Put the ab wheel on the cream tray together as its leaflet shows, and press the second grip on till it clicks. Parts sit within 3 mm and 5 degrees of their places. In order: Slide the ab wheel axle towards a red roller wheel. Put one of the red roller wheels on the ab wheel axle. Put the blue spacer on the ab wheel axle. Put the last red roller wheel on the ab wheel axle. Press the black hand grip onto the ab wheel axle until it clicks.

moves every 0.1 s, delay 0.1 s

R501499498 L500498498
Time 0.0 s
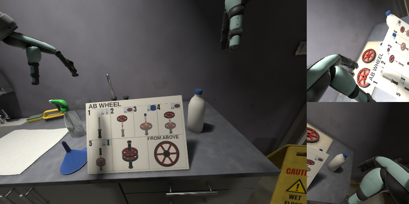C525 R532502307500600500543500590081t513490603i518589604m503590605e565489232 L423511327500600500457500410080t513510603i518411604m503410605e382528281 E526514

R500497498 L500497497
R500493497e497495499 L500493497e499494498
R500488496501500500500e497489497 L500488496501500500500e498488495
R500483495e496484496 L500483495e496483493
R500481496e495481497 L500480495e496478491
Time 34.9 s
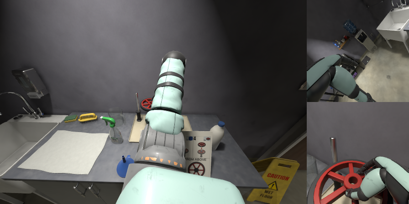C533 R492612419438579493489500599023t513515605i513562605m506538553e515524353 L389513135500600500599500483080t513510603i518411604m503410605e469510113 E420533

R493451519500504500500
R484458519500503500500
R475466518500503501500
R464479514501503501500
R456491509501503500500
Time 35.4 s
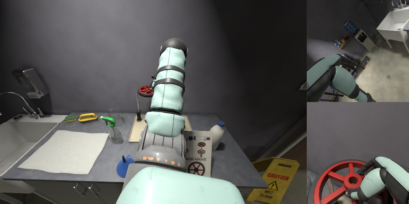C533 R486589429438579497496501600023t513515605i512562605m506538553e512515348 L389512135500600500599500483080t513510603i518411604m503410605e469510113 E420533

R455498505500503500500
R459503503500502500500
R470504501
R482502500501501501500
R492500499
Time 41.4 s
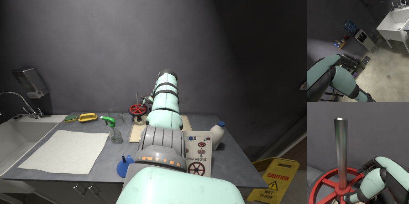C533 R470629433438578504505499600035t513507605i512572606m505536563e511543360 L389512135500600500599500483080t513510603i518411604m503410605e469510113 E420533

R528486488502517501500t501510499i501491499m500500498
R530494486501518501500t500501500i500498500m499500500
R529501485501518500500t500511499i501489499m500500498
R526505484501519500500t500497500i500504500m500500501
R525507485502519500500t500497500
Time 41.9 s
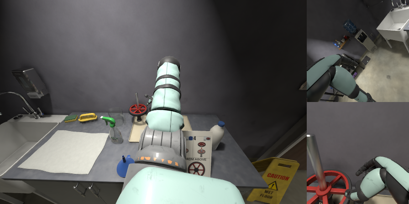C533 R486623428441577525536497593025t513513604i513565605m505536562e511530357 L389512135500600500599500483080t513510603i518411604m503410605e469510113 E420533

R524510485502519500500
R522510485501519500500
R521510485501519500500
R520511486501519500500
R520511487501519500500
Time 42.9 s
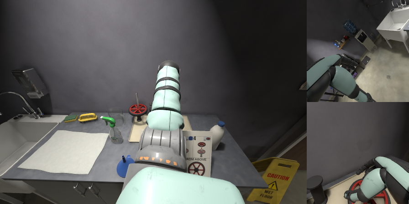C533 R510635414472574561588494548029t513511604i513568605m505536562e511535358 L389512135500600500599500483080t513510603i518411604m503410605e469510113 E420533

R517511488502519500500
R517511489502519501500
R518510489502519501500
R518510489501519500500
R518510489501518500500
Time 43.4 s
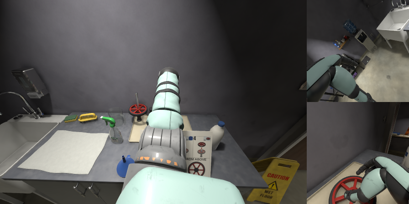C533 R521641408495572570599494513029t513511604i513568605m505536562e512543360 L389512135500600500599500483080t513510603i518411604m503410605e469510113 E420533

R518511489501518500500
R519511489502519500500
R519510488502519500500
R519510488501519500500
R519511488501519500500
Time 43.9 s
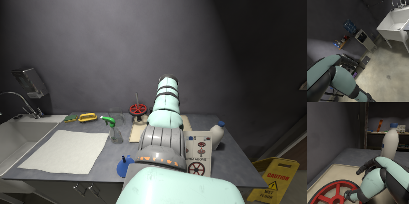C533 R533647402519570569597495478029t513511604i513568605m505536562e513550362 L389512135500600500599500483080t513510603i518411604m503410605e469510113 E420533

R520512489502518500500
R521512488502518501500
R522512488501518501500e499514501
R523512488501518500500
R524512487502519500500
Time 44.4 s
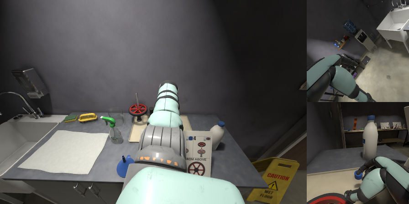C533 R545655396541568560584497446029t513511604i513568605m505536562e513559362 L389512135500600500599500483080t513510603i518411604m503410605e469510113 E420533

R525513486501519501500
R524513487501517501500
R523512488501514500500
R518509490501510500500
R511505493501506500500
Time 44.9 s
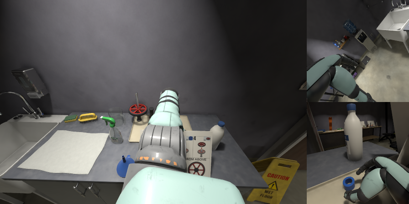C533 R559663388559567545562499421029t513511604i513568605m505536562e516568361 L389512135500600500599500483080t513510603i518411604m503410605e469510113 E420533

R504501496500503500500
R501499499500501500500
hold
hold
hold
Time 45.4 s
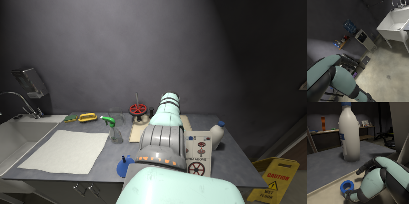C533 R562665387561567542557500418029t513511604i513568605m505536562e517570361 L389512135500600500599500483080t513510603i518411604m503410605e469510113 E420533

hold
hold
R499499500
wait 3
R502501501
R504505503
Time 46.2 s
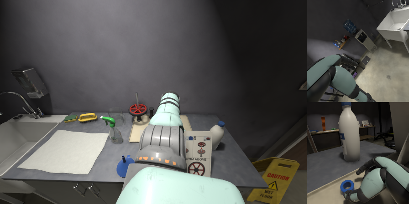C533 R562665387561567542557500418029t513511604i513568605m505536562e517571361 L389512135500600500599500483080t513510603i518411604m503410605e469510113 E420533

R505508505
R506509506t500504500i500497500
R506508504t500506500i500495500
R505506502i500495500
R502502501t500505500i500495500
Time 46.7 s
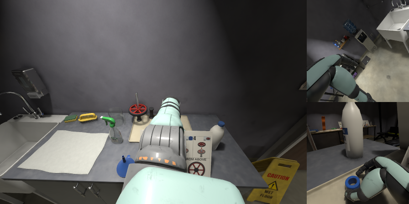C533 R565670390561567542557499418024t513514604i513565605m505536562e518577359 L389512135500600500599500483080t513510603i518411604m503410605e469510113 E420533

Rt500504500i500495500
Rt500504500i500495500
Rt500501500i500498500
Rt500504499i500496499m500500499
Rt500509498i501491498m500500497
Rt501514497i502487497
Rt501513497m500500497
R500497500t501513497i501487497m500500497
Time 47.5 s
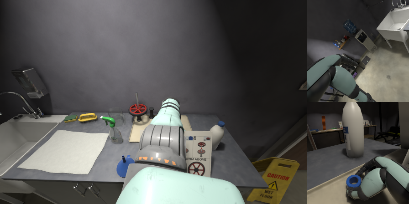C533 R565670390561567542557500418018t513518604i513560605m505536560e518579359 L389512135500600500599500483080t513510603i518411604m503410605e469510113 E420533

R500493500500499500500i501487497
R498486500500497500500m500500497
R492476502500493500500
R486469505500489500500
R480468509500485500500t501511498i501488498m500500498
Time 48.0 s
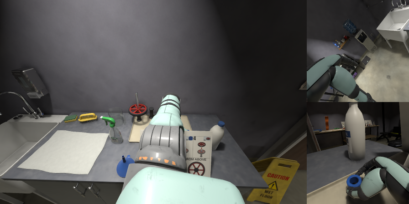C533 R564665391558567546562500421017t513519604i513560605m505537556e517571360 L389512135500600500599500483080t513510603i518411604m503410605e469510113 E420533

R476469511500483500500t501513497i502487497m500500498
R475471511500482500500m500500498
R475474512500482500500m500501498
R476476512500483500500i501487497
R477477511500483500500
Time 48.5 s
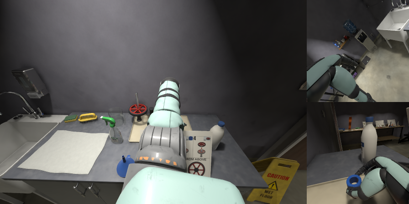C533 R551649397541567562584500445017t513519604i513560605m505537554e514553362 L389512135500600500599500483080t513510603i518411604m503410605e469510113 E420533

R478479511500482500500t501511498i501489498
R478480511501482500500t501510498i501491498
R478480511501482500500i501490498
R478480511500482500500
R478481511500482500500t501511498i501489498
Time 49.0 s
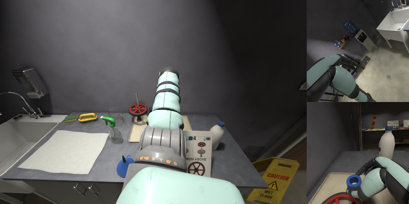C533 R538638404517567572597500476018t513519604i513560605m505538553e512541360 L389512135500600500599500483080t513510603i518411604m503410605e469510113 E420533

R479481511500482500500
R479481511500482500500
R479482510500482500500
R480482510501482500500
R480482511501482500500t501513497i502487497
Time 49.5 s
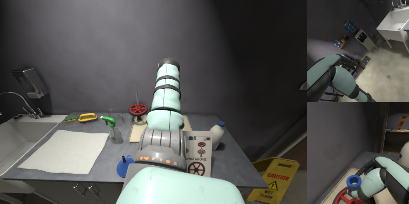C533 R525628410492567574599500510018t513519604i512560605m505538553e511531357 L389512135500600500599500483080t513510603i518411604m503410605e469510113 E420533

R479482511500482500500
R479482511500482500500
R479482511500482500500
R479482510500481500500
R479481510500481501500
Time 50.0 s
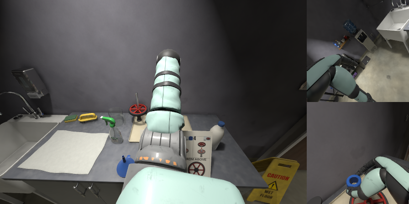C533 R513619416468567567590500543017t513519604i513560605m505538553e509523353 L389512135500600500599500483080t513510603i518411604m503410605e469510113 E420533

R478481511500482501500
R477481511500482500500
R477480512501482500500e505491494
R477480512500482500500
R477480512500482501500
